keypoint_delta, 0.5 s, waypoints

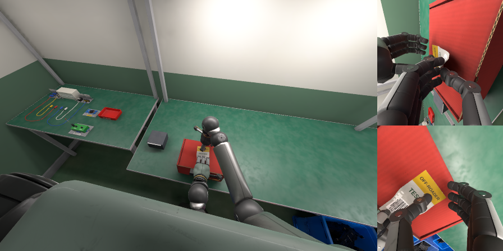R 109 680 373, 5 100 8, 60 -10 79, 30, tips 0 -25 145, 23 22 146, 0 23 146, -23 23 146. L 79 668 276, 18 54 82, -11 84 -53, 0, tips 0 8 144, 23 -1 144, 0 -5 147, -23 -1 145. Base. Head 12 52. Camera 1581, 0 79 61, 100 0 0

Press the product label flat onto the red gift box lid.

R500518495497501498502500505t500500500i500501500m500500500r500500500 L500500500499503497500496502t500494498i500499500m500509496r500502499 B500500500
